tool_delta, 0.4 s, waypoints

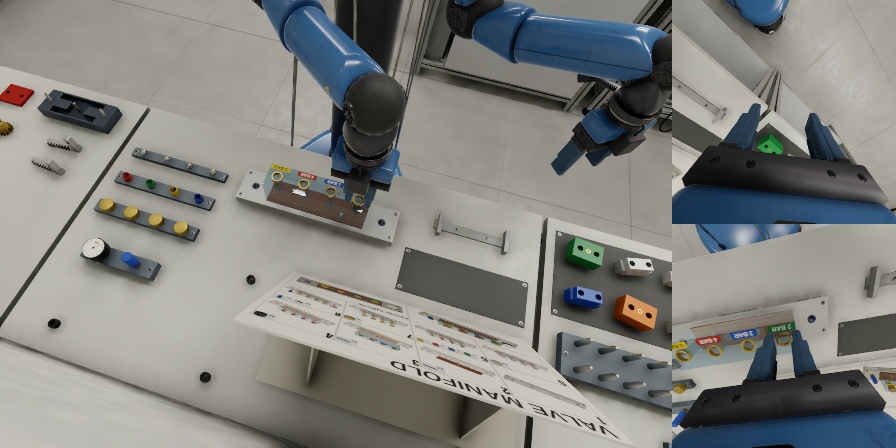R 61 588 345, 0 100 0, 95 0 -30, 24. L 461 568 414, 0 100 0, 95 0 30, 64. Base. Camera 1534, 3 90 44, 100 -3 0

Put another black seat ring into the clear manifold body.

R497499494500499500499 L501499500500500499500 B500499500
